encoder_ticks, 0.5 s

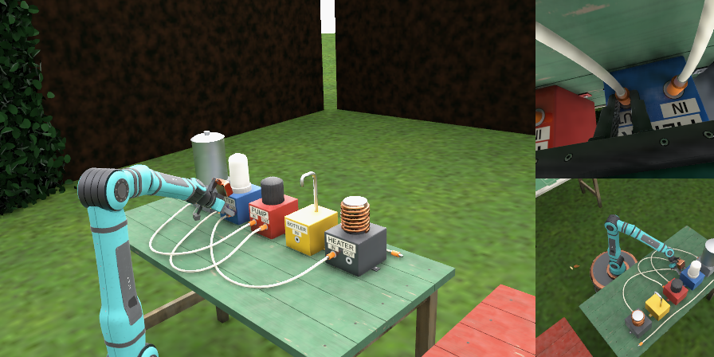R joints -19 -2 118 -49 28 66, 736 149 59, 73 -13 -68, 17 98 0, 16. Camera -645 -1195 882, 73 59 -33, 61 -79 -7
1831,2030,3391,1494,2372,2795,16

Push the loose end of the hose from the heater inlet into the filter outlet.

1830,2030,3389,1496,2375,2794,34
